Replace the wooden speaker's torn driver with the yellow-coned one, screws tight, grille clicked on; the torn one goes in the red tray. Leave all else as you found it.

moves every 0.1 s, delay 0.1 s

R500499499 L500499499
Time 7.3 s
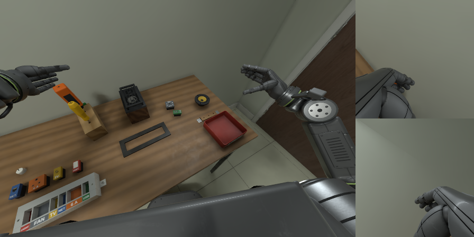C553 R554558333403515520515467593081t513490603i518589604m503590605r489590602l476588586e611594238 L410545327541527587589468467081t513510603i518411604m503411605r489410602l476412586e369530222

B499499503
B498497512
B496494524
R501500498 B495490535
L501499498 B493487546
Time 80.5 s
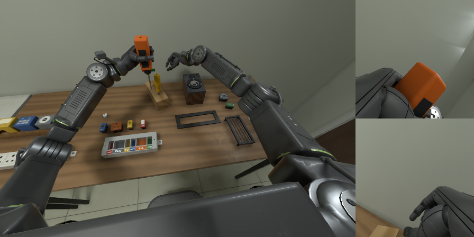C553 R484584396431572495469477592005t512527604i513552605m505537563r492534556l482533550e562566314 L474550362600494495496521402026t520497604i517456599m504462592r491463591l476457590e400585278

hold
hold
hold
hold
hold
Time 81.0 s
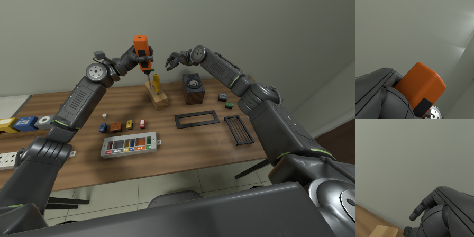C553 R484584396431572495469477592005t512527604i513552605m505537563r492534556l482533550e562566314 L473550362600494495496521402026t520497604i517456599m504462592r491463591l476457590e400585277

Rt500499501i499503501
Rt500490502i499512502
Rt500477502i499525501
Rt500468499i500532498
Rt501472497i501526497
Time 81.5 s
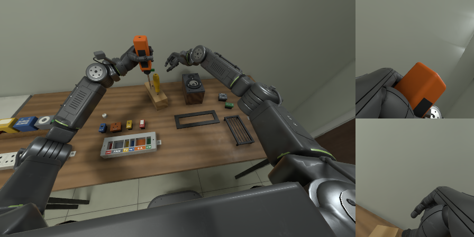C553 R484584396431572495469477592028t512513607i512569607m505537563r492534556l482533550e562566314 L473550362600494495496521402026t520497604i517456599m504462592r491463591l476457590e400585277

hold
Rt500492498
hold
Rt500501500
R504500498503497497500t500509500i499494502
R509501498506492493500t500513495i499489498
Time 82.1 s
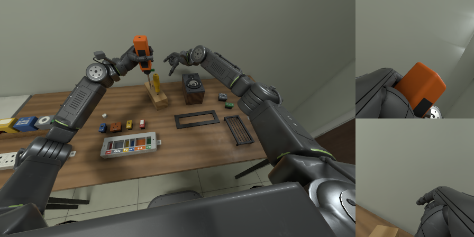C553 R484584396431572495469477592060t513490603i513589604m505537563r492534556l482533550e562566314 L473550362600494495496521402026t520497604i517456599m504462592r491463591l476457590e400585277

R514502499510488490500t500515489i500489496
R516503499511486488500t500512487i500489488
R517503499512486488500t501511491i501490488
R517503499512486487500t501511496i501490492
R517503499512486487500t501510498i501490496
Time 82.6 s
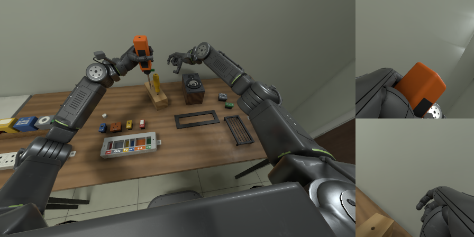C553 R490586397444582495450470581029t513512591i513569593m505537563r492534556l482533550e561565314 L473550362600494495496521402026t520497604i517456599m504462592r491463591l476457590e400585277

R517503499513486487500t501511499i501491499
R518504499512486487500t501507500i501492500
R518504498512485487500t500503499i501494498m500500498r500500498l500500499
R517504498512485487500t499493500i500498500m500500499r500500499l501500500
R517504498512485487500t500498500i500497500
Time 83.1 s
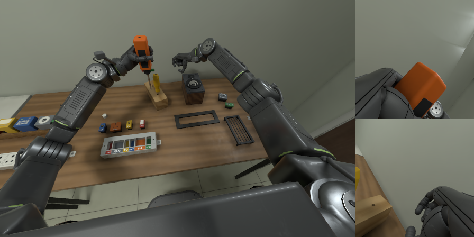C553 R498588397461592501429469563012t514523590i515557591m505537562r492534555l482533550e560563315 L473550362600494495496521402026t520497604i517456599m504462592r491463591l476457590e400585277

R517504498512486487500t500500501m500500501r500500501
R517504498512486487500t500503500
R517504498512486487500t500504500
R517504498512486487500t501509496i502491496m500500499r500500499l500500499
R518504498512486487500t502517492i503483491m500500497r500500497l500500498
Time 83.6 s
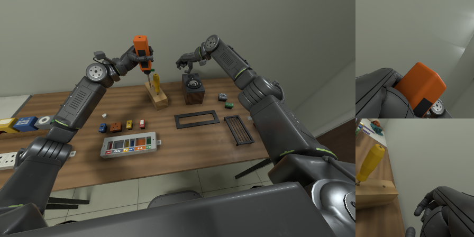C553 R504590397476597510413474543012t514522591i515555591m505537562r492534556l483533550e560561315 L473550362600494495496521402026t520497604i517456599m504462592r491463591l476457590e400585277

R518504498512486487500t500500499i500499500m499500500r500500499l499500500
R517505498512486487500t500495503i498508504m500500501r500500501l500500501
R517505497512486488500
R516506497512486488500
R517506497511486488500
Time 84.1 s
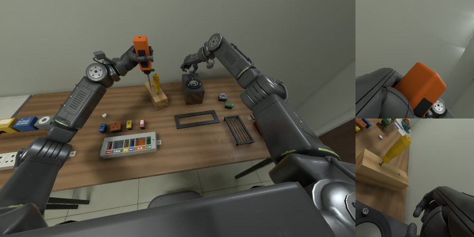C553 R512593398491597524403486520007t515526590i515553591m505537562r492534555l482533550e562560315 L473550362600494495496521402026t520497604i517456599m504462592r491463591l476457590e400585277

R515508498510488489500
R512511498508490491500
R508511498506493494500
hold
hold
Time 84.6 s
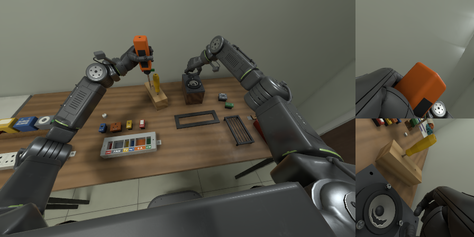C553 R518597398500593537400499502009t515525591i515555592m505537562r492534556l482533550e565562314 L473550362600494495496521402026t520497604i517456599m504462592r491463591l476457590e400585277

hold
hold
R500505498
R499510497
R499513497
R500512498e497502500
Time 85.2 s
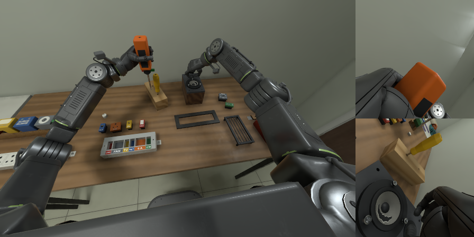C553 R518600398500593537400500501009t515525591i515555592m505537562r492534556l482533550e565563314 L473550362600494495496521402026t520497604i517456599m504462592r491463591l476457590e400585277

R500508498
hold
hold
hold
Rt500503500i500497500
Rt499505500i500495500
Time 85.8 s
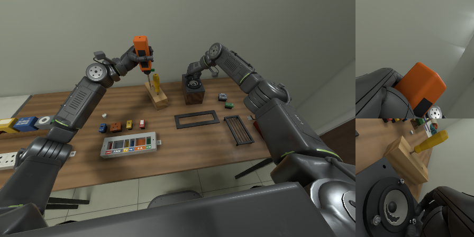C553 R518602398500593537400500501008t515525591i515555592m505537562r492534556l482533550e566563314 L473550362600494495496521402026t520497604i517456599m504462592r491463591l476457590e400585277

Ri500495500
Rt500503500i501495500
Rt500499500i500495500
Rt500496500i500495500
Rt500498500i500499500
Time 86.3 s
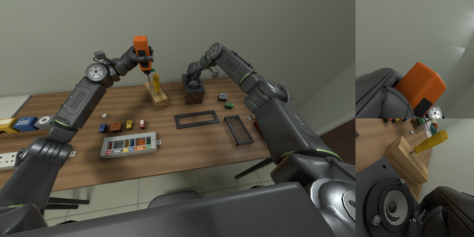C553 R518602398500593537400500501002t514527591i515547592m505537562r492534556l482533550e566563314 L473550362600494495496521402026t520497604i517456599m504462592r491463591l476457590e400585277

Rt500500499i500500499m500500499r500500499l500500499
hold
Rt500502500i500499500
Ri500499500r500500499l500500499
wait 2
R500497498m500500499
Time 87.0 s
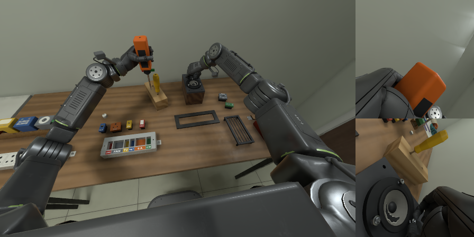C553 R518602398500593537400500501002t514528591i515547592m505537561r492534554l482533549e566563314 L473550362600494495496521402026t520497604i517456599m504462592r491463591l476457590e400585277

R500495498
R500493498
R501491498
R500488498
R500487498
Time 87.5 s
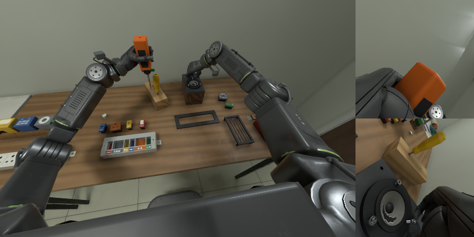C553 R518600398500593537400500501002t514528591i515547592m505537560r492534554l482533549e566562314 L473550362600494495496521402026t520497604i517456599m504462592r491463591l476457590e400585277

R500489498
hold
hold
hold
Rt500501499
hold
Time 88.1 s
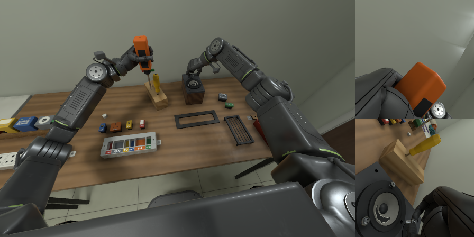C553 R518597398500593537400500501002t514528591i515547592m505537560r492534554l482533549e566561314 L473550362600494495496521402026t520497604i517456599m504462592r491463591l476457590e400585277

R511496495500503500500
R529490488500507500500
R547484481500511500500
R557481477500513500500
R560481477500514500500
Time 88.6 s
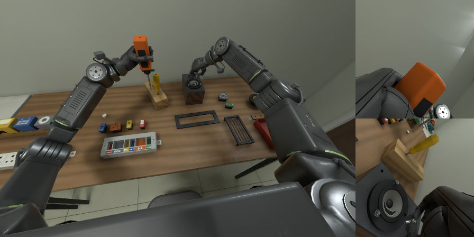C553 R528594394504593537400500510001t514528590i515547592m505537560r492534554l482533549e581561309 L473550362600494495496521402026t520497604i517456599m504462592r491463591l476457590e400585277

R560483477500515500500
R559487478500515500500e546494469
R559491478500514500500e542492469
R558497478499514500500
R557502478499514500500
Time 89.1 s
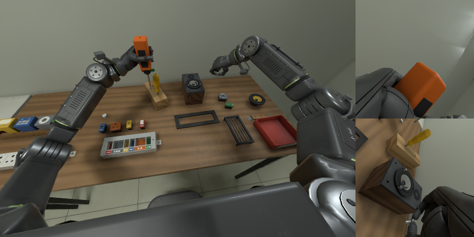C553 R554589385511592536405500530001t514528590i515547592m505537560r492534554l482533549e601559295 L473550362600494495496521402026t520497604i517456599m504462592r491463591l476457590e400585277

R555509478499513500500
R555514479500513500500
R554520479500513500500
R554524480500513500500
R553528480499513500500
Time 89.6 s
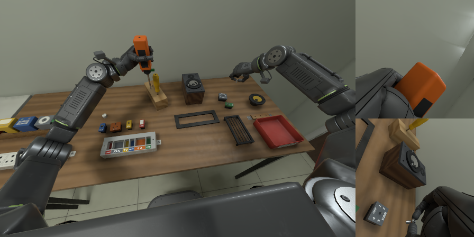C553 R578594377518593533413499549001t514528590i515547592m505537560r492534554l482533549e613559280 L473550362600494495496521402026t520497604i517456599m504462592r491463591l476457590e400585278

R553531480499513500500
R552532480500513499500
R551533480500512499500
R543530483500511499500
R532528487500508500500
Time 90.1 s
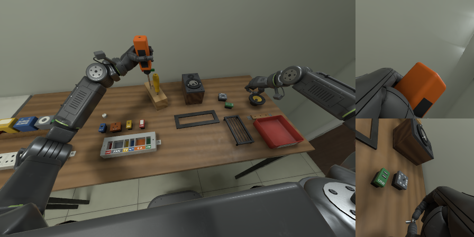C553 R600608369524593529423500564001t514528590i515547592m505537560r492534554l482533549e618557269 L473550362600494495496521402026t520497604i517456599m504462592r491463591l476457590e400585278

R519521492500505500500
R509512495
hold
R500500498
hold
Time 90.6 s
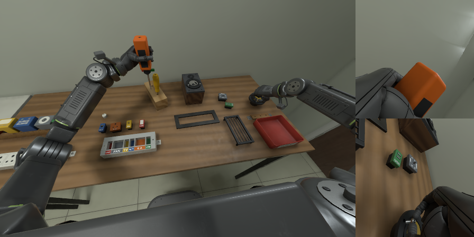C553 R607615366525593527427500568001t514528590i515547592m505537560r492534554l482533549e619558267 L473550362600494495496521402026t520497604i517456599m504462592r491463591l476457590e400585278

R499499499
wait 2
R498498500
hold
R498498500
hold
